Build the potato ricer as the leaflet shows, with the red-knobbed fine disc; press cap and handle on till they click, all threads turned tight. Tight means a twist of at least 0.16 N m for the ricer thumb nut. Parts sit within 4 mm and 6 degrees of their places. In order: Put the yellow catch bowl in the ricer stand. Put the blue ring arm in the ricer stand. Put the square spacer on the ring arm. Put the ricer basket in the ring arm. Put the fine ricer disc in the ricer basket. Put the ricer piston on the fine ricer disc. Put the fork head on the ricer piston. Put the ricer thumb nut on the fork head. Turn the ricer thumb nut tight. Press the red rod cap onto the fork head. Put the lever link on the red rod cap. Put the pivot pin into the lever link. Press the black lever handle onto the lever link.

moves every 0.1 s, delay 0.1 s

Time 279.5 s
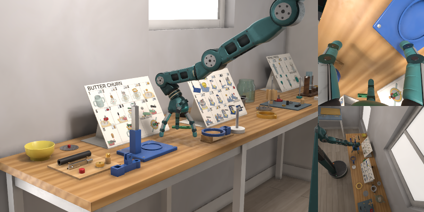C512 R520622702500600500414500551148t500416653i573542653m427542653e556539678

hold
R493495501500498502500t500505500i496498500m504498500
R481488502501495506500
R468479503502491510500i496498500m504498500
R460473503502488512500t500502501i496498501m504498501
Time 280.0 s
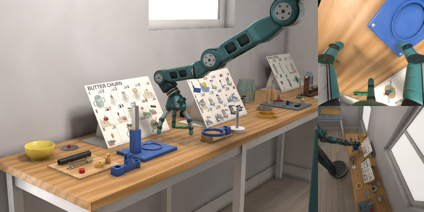C512 R512617703492600501411493545142t500421653i569540653m431540653e554538677

R456469503502486513500t500509502i488493503m512493503
R456467502502486513500t500500501i499499500m501499500
R457465500503485513500t500505501i493496502m507496502
R458463498503485513500t500496498i506503498m494503498
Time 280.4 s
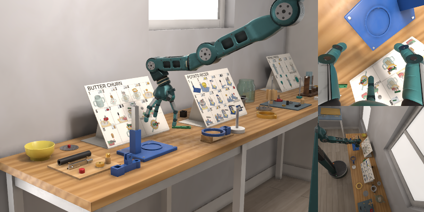C512 R494603704474596500407474525131t500424654i563536654m437536654e549530676

R459463496503485513500
R460462494504485513500
R462461492504484512500
R463460490504483512500
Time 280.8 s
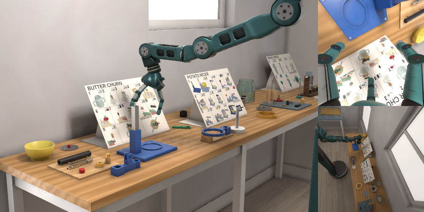C512 R476587701457590497410457502138t500422652i567539653m433539653e544524674

R464459489505483511500
R465458486505483511500
R467458484505482511500
R469458482506481512500
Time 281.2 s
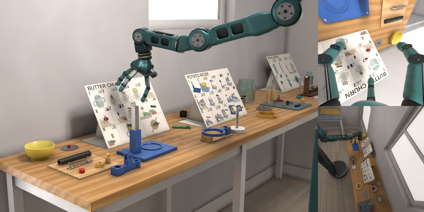C512 R461569695445583490420444477139t500422652i567539653m433539653e540516671

R471458479507479512500
R473458476508479511500
R475458472509477510500
R477460469509476510500
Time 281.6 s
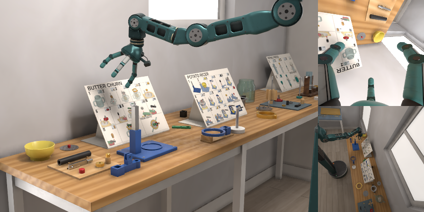C512 R450551685437575480442437448139t500422652i567539653m433539653e537512666

R479464465511474510500
R482467461513471509500
R486474457514469508500
R491484456515469507500
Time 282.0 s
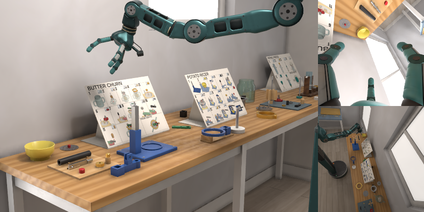C512 R442537668438571467478444420139t500422652i567539653m433539653e534509659

R496498456517469505500
R500509457518469503500
R505520459517470501500
R509530462517470499500
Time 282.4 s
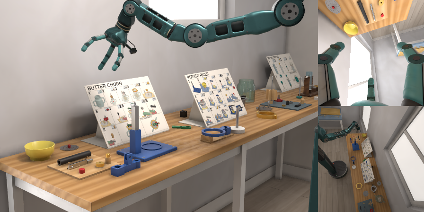C512 R442540650452578460520466408139t500422652i567539653m433539653e534515649

R514538466517472498500
R517543470517474497500
R519546475516476496500
R521547478515477495500
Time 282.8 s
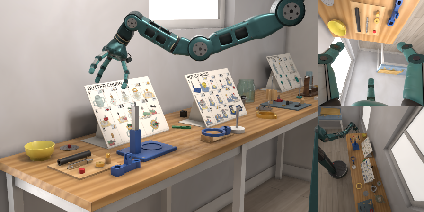C512 R449558637470589466554486417139t500422652i567539653m433539653e538527641

R524547481514478495500
R525547483514479495500
R527547486514480495500
R529547488513480494500
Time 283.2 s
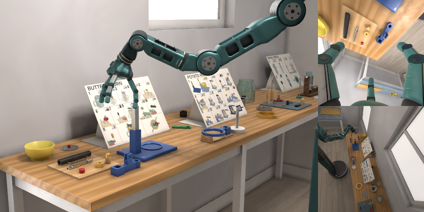C512 R460578630486597479576497436139t500422652i567539653m433539653e545540635

R530546490513481494500
R530543492513481494500
R527537494511483495500
R521528497509487497500
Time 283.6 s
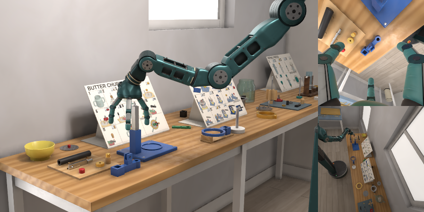C512 R473596627498600495591500459139t500422652i567539653m433539653e554551631

R513516499505492498500
R505506500502497499500
R501501500
hold
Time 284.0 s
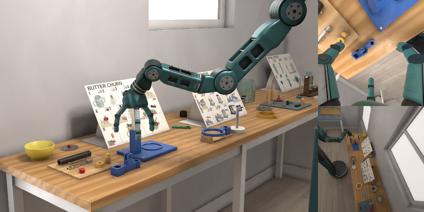C512 R476600627500600500594500465139t500422652i567539653m433539653e557554630

hold
B500500503
B502500511
B503500524
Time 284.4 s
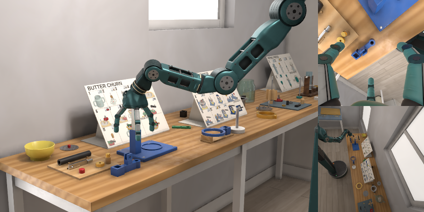C512 R476600625500600500594500466139t500422652i567539653m433539653e557554630

R499500499 B505500536
B506500547
B508500556
R500501499 B509501565
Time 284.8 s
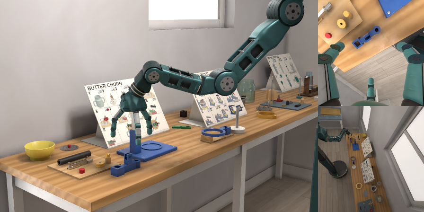C512 R476600606500600500598500478139t500422652i567539653m433539653e555553621

R500500499 B510501572
R500500499 B510501576
B510501579
R501500499 B511501580
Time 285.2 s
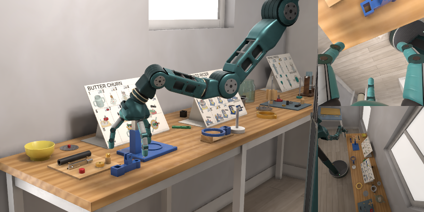C512 R480600574500600500600500500139t500422652i567539653m433539653e555553606

B511501580
B511501578
B510501575
B509501569
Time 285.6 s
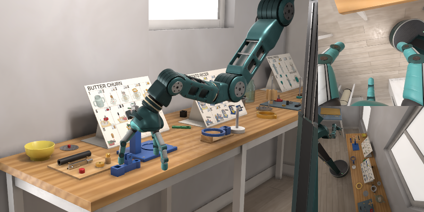C512 R493600542500600500597500523139t500422652i567539653m433539653e558553591

R500500501 B508501561
B507501552
B506501543
R499500501 B504500532
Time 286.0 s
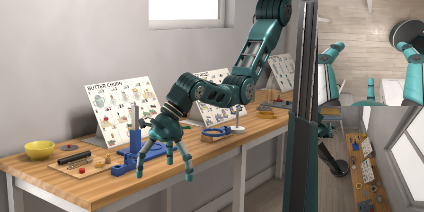C512 R506600523500600500592500538139t500422652i567539653m433539653e563553581

B502500520
B501500507
R500499502 B506500496
B515500484
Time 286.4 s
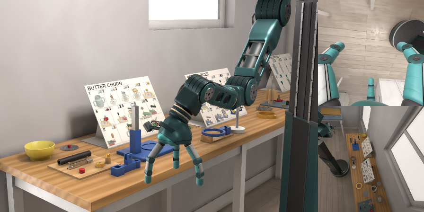C512 R508600519500600500591500541139t500422652i567539653m433539653e563553579

B526500472
R494502500 B537499461
B547498451
B555497443
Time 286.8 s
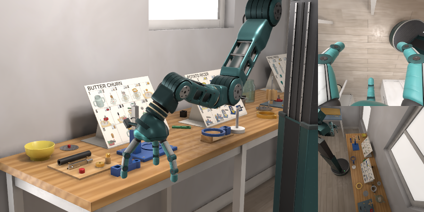C512 R483600528500600500595500532139t500422652i567539653m433539653e544554582

B561497437
R499500502 B566496433
B568496430
B569495429
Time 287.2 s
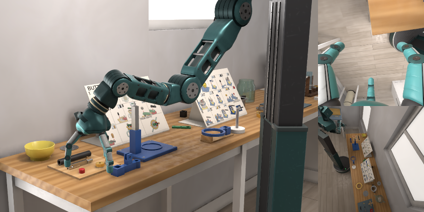C512 R439600551500600500599500513139t500422652i567539653m433539653e509553593

B568495431
B566495434
B561496440
B554497446
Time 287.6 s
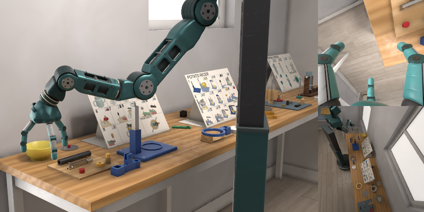C512 R399601584500600500600500493139t500422652i567539653m433539653e476553610

B546497455
R503498499 B537498463
R503498498 B527499475
B515499487
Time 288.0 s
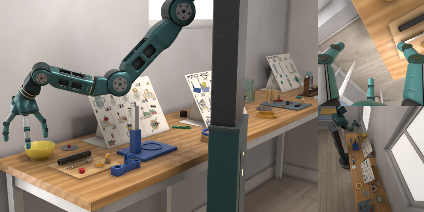C512 R379601606500600499598500482139t500422652i567539653m433539653e459553624

R503498497
hold
hold
hold
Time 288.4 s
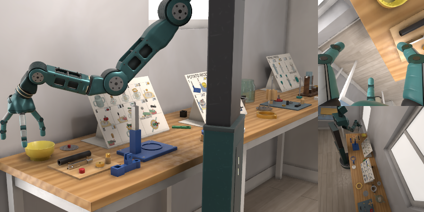C512 R379600607500600500598500482139t500422652i567539653m433539653e458553624

hold
hold
hold
hold
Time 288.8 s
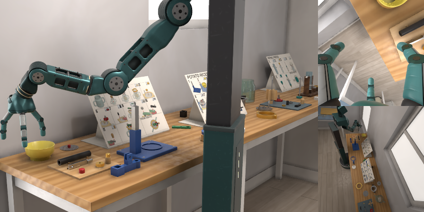C512 R378600607500600500598500481139t500422652i567539653m433539653e458553624

hold
R500502512500502500500 B500500500
R499506525500505500500
R499510538500508500500
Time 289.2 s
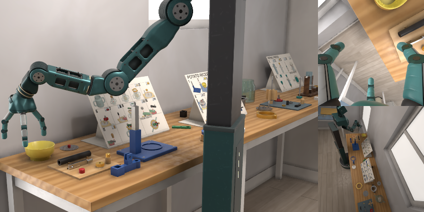C512 R378601612500600500598500478139t500422652i567539653m433539653e458554627

R499511545500509500500
R500512549500510500500
R500511548500510500500
R500512548500510500500
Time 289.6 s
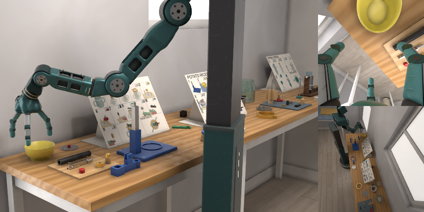C512 R378606632500600500594500465139t500422652i567539653m433539653e459557635

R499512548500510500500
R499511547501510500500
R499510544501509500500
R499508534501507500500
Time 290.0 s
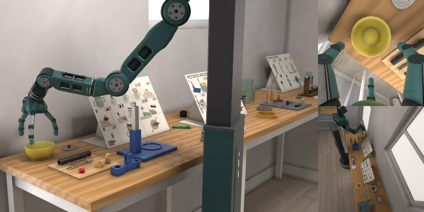C512 R377611651500600500588500452139t500422652i567539653m433539653e459557643

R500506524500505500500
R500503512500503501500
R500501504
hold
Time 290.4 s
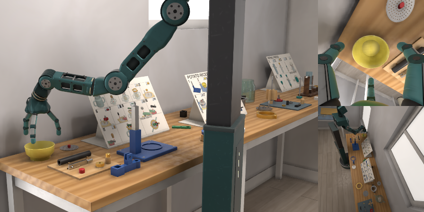C512 R377613658500600500585500448139t500422652i567539653m433539653e458557645

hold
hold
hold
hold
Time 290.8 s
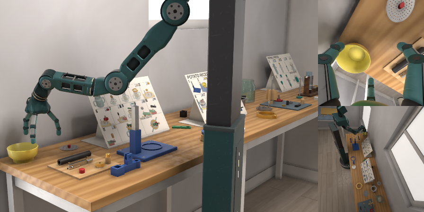C512 R377613658500600500585500448139t500422652i567539653m433539653e458557645

R500489500
R500477500
R500465500
R500459500
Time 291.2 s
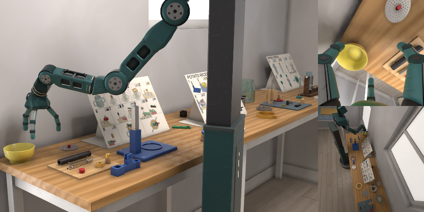C512 R377604658499600500585501448139t500422652i567539653m433539653e458556645

R499457500
R499460500500500499500
R500469500
R500478499
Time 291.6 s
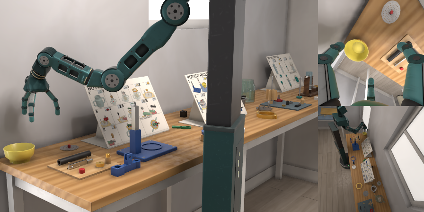C512 R377588658499600500585500448139t500422652i567539653m433539653e454553645

R500488500
R500496500
hold
hold
R500502500
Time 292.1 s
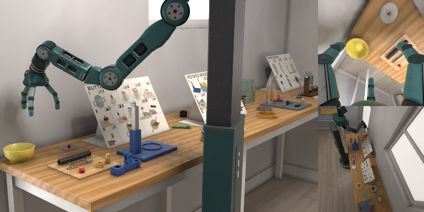C512 R377585657500600500585500448139t500422652i567539653m433539653e453552645

R500509500e500509500
R500517500e500518500
R500523500e500523500
R499521500e500522500
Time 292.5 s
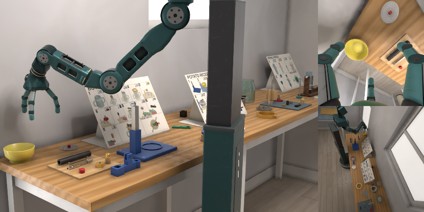C512 R377591657500600500585500448139t500422652i567539653m433539653e453558645

R500517500e500518500
R500509500e500510500
R500502500
hold
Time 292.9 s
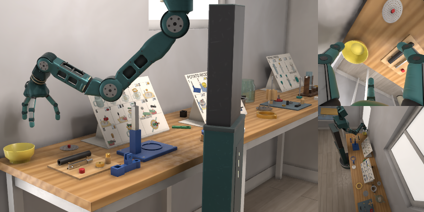C512 R377596657500600500585500448139t500422652i567539653m433539653e453563645

hold
hold
R494511497500496500500
R487521494500491500500
R481530492500486500500
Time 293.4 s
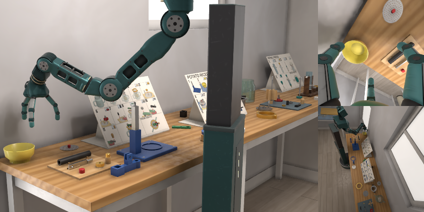C512 R376599657500600500587500451139t500422652i567539653m433539653e453562645

R478533491500485500500
R481529492500487500500
R486520494500490501500
R493511497
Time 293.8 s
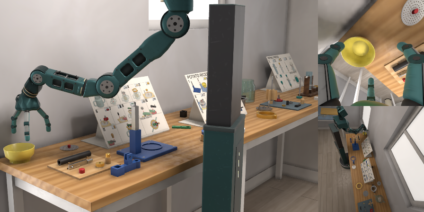C512 R367611653501600500595499469139t500422652i567539653m433539653e449559645

hold
R501500500500500501500
hold
hold
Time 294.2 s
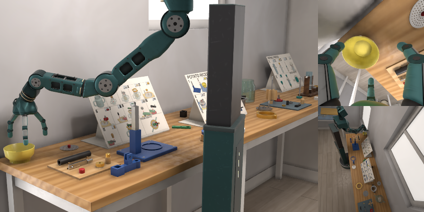C512 R367613653500600500596500471139t500422652i567539653m433539653e449559645

R500497489500498500500
R502494475500495500500
R504491462500492500500
R505489455500491500500
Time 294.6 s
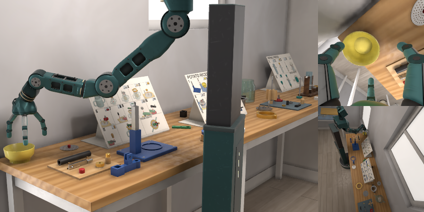C512 R367611646500600500597500476139t500422652i567539653m433539653e450560641

R505488451500491500500
R505488451500490500500
R505488451500490500500
R505488452500490499500
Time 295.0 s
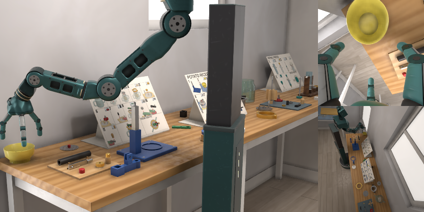C512 R369606626500600500599500490139t500422652i567539653m433539653e451560632

R505488453500491499500
R505489456499492500500
R504491465499493500500
R503494475500495500500
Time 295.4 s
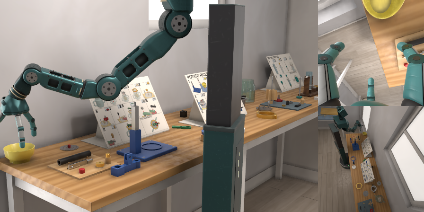C512 R371601607500600500600500502139t500422652i567539653m433539653e451558624

R501497488
hold
R500500500499500500500
R500500500
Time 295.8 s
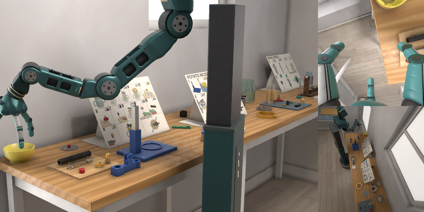C512 R372600602500600501600500506139t500422652i567539653m433539653e451557623

hold
hold
R500505501e500505500
R500512501e500513500
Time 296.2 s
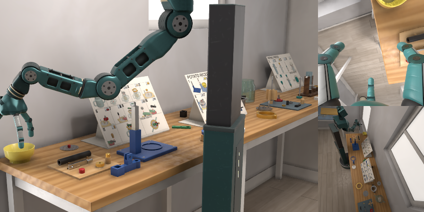C512 R372601602500600500600500506139t500422652i567539653m433539653e451558623

R500521501e500520500
R500526500e500523500
R500526500e501523500
R500523500e500522500
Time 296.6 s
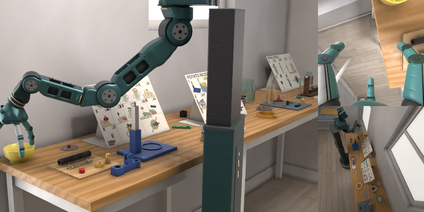C512 R372611602500600500600500506139t500422652i567539653m433539653e451567623

R500522500e500521500
R500520500e500521500
R500516500e499520500
R500509500e499515499
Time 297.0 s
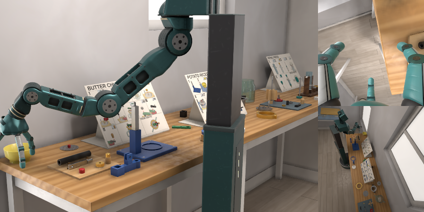C512 R372619602500600500600500506139t500422652i567539653m433539653e451575623

hold
hold
hold
hold
